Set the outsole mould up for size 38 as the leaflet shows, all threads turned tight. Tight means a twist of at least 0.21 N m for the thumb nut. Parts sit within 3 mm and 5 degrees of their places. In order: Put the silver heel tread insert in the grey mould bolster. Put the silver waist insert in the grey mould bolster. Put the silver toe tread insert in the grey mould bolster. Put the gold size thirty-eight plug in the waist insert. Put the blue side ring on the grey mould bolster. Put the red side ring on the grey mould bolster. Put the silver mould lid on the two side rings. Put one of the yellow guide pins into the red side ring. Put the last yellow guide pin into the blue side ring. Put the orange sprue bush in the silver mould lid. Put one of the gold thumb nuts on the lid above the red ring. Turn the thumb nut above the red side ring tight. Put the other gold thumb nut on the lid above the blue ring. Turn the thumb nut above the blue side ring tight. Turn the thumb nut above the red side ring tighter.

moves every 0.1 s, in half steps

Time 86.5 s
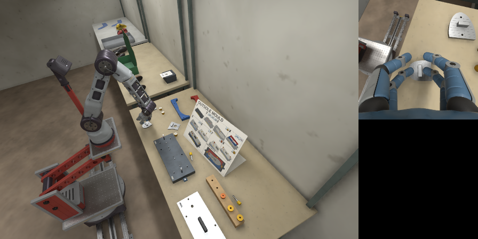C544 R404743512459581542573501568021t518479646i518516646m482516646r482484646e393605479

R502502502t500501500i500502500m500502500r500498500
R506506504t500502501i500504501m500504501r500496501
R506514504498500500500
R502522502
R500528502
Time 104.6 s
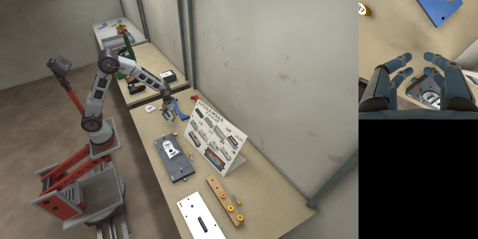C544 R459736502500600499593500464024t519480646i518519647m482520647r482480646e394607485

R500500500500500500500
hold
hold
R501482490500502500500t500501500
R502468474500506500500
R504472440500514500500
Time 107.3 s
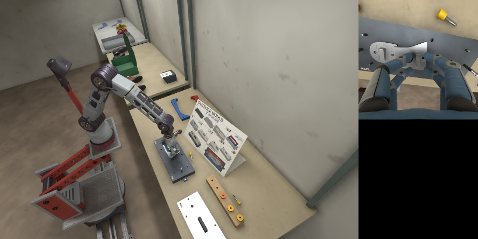C544 R463740430500600500559500419023t519481646i518519647m482520647r482480646e398610450

R500528500
R500520500
R500512500
hold
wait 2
Rt500503500i500497500m500496500r500503500
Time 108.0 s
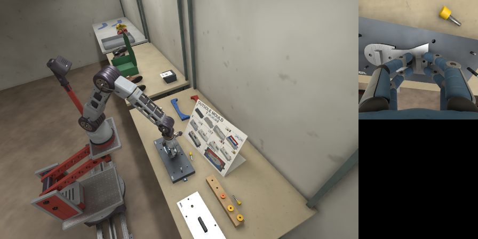C544 R463743430500600500559500419023t519481646i518519647m482520647r482481646e401612449

Rt500504500i500495500m500495500r500504500
Rt500504500m500495500r500504500
Rt500504500i500495500m500495500r500504500
Rt500504500i500495500m500495500r500504500
Rt500504500i500495500m500495500r500504500
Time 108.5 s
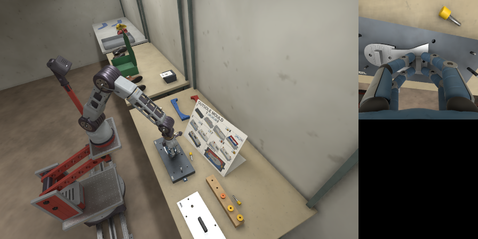C544 R463743430500600500559500419011t519487646i518513647m482513647r482486646e401612449

Rt500499500i500498500m500494500r500504500
Rt500503499i500495498m500495498r500504499
Rt500510496i500486494m500487494r500513494
Rt500516493i500478489m500479489r500522489
Rt500517492i500476487m500477487r500524487
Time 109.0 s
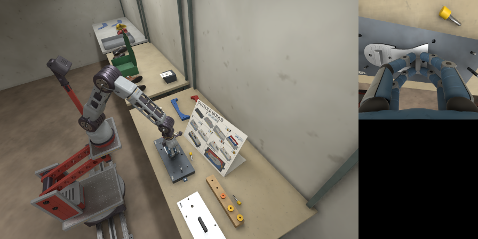C544 R463743430500600500559500419007t519488646i518511646m482510646r482488646e401612449

Rr500523488
Rt500511495i500483492m500485492r500515493
Rm500485493
hold
R498492498500506500500
R494478496500514500500
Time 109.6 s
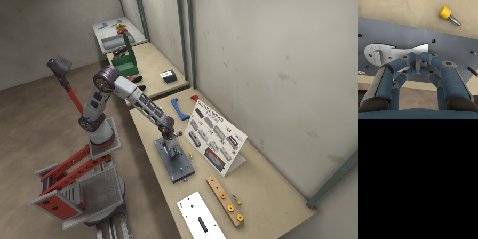C544 R463743430500600500558500418007t519489646i518511646m482510646r482488646e401612449

R492474493498520498500
R492486493498524498500
R494498496500518498500i500482492m500484493r500517493
Rt499513494i500480490m500481491r500519491
R498498500500502500500t499515493i500478489m500479490r500521490
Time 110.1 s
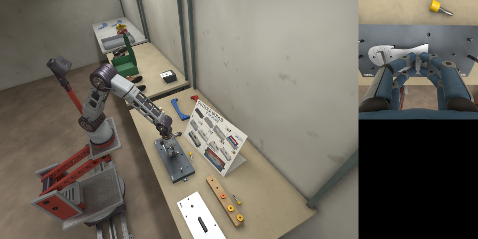C544 R461740428501600499545499411006t519489646i518511646m482510646r482488646e398610449

Ri500476488m500478489r500523489
Rt500516492
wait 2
R500502498
R502506498502500500500
R502512498
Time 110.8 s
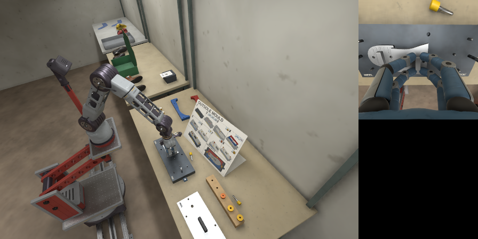C544 R461741428501600500545499411006t519489646i518511646m482509646r482489646e398610449

R500518498
R500522500
R500522500
R500514500
R500508500
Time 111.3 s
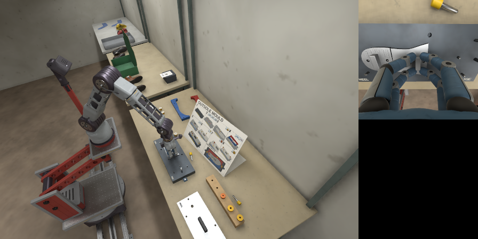C544 R462745428501600500545500410006t519489646i518511646m482509646r482489646e401613448

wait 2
Rt500508496i500488494m500489495r500512495
Rt500499500i500499500m500499500r500501500
Ri500501500m500501500r500499500
hold
Rt500500499i500501500m500501500r500499500
Rt500499500i500501500m500501500
Rt500495500i500505500m500505500r500495500
Rt500490500i500511500m500512500r500490500
Rt500489500i500514500m500516500r500486500
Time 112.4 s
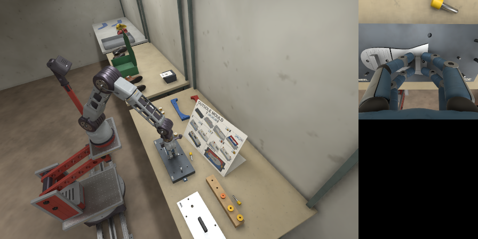C544 R462746428501600500545500410018t519482646i518516646m482515646r482483646e401613448

Rt500490501i500513500m500515500r500487501
Rt499493501i500510500m500511500r500490501
Rt499498500i500501500m500501500r500496501
Rt500504499i500493499m500493499r500505499
Rt500515496i500477494m500478495r500520495
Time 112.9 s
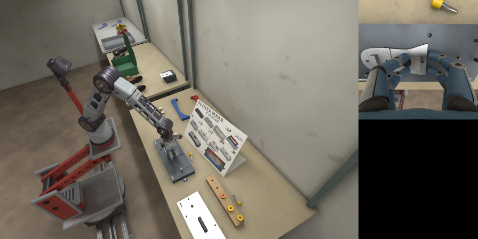C544 R462745428501600500545500410037t518474646i518527646m482527646r482474646e401613448

Rt500525491i500465485m500465486r500534486
Rt500524490i500466484m500466484r500534484
R500500500t500488504i500514505m500514505r500486505
Rt500485505i500517506m500519506r500483506
Rt500483505i500520506m500521506r500481506
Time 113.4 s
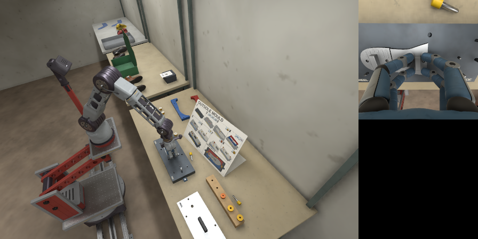C544 R462746428501600500544500410022t518480645i518518645m482518645r482482645e401613448

Rt500492502i500508502m500509502r500488503
Ri500500499m500501500r500491502
R498500502m500496499
R498490502i500497499
R498466504t500502500
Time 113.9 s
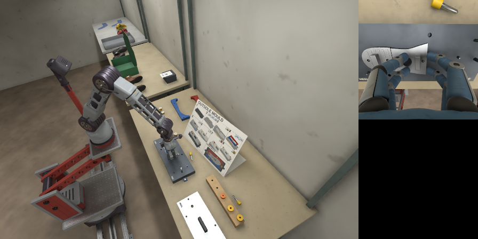C544 R462745428501600500545500411037t518473647i518525646m482525647r482471648e400612448

R495436512t500503499r500502499
R486426535500498500500r500505499
R472436568r500505499
R460458598t500501500
R452480617500496500500r500502499
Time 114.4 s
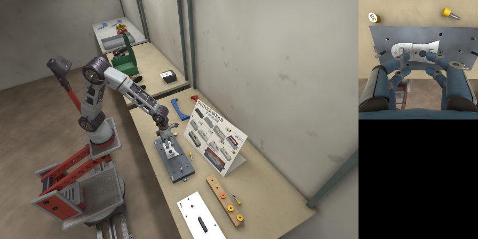C544 R456729441501600500545500411033t518476646i518524646m482524647r482475647e388602457

R450496627
R447500631502496502500r500501500
R448500629502496502500
R448500629502496502500
R450500629502496500500
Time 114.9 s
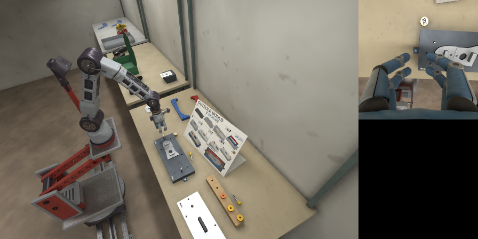C544 R442729474500600500549500413032t518476647i518524646m482524647r482476647e378597471

R450500629502496500500
R448500629502496500500
R447500631502496502500
R447500631502496502500
R449500631502496500500
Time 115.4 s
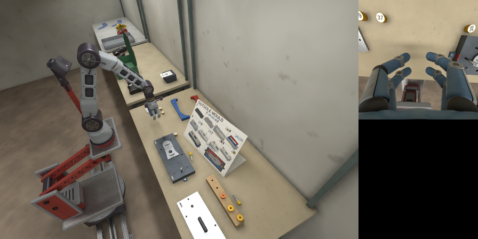C544 R429729508500600499552500415032t518476647i518524646m482524647r482476647e371595484

R450500629502496500500
R449500631502496500500
R449502631500496502500
R449504631500496502500
R454520623
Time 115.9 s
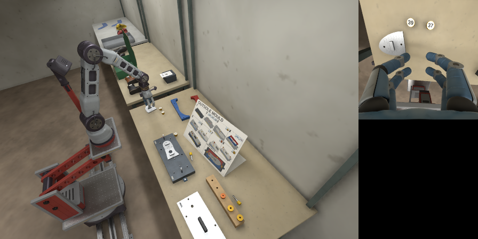C544 R415729541500600498555499417032t518476647i518524646m482524647r482476647e368597499

R457540609502498500500
R469560582502498500500
R483568549502498500500
R495560520
R498540506
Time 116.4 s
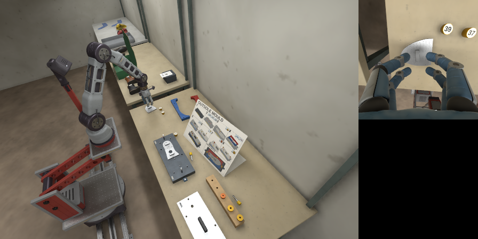C544 R408743560500600499556499417032t518476647i518524646m482524647r482476647e372605515

R500520500
hold
hold
hold
hold
hold
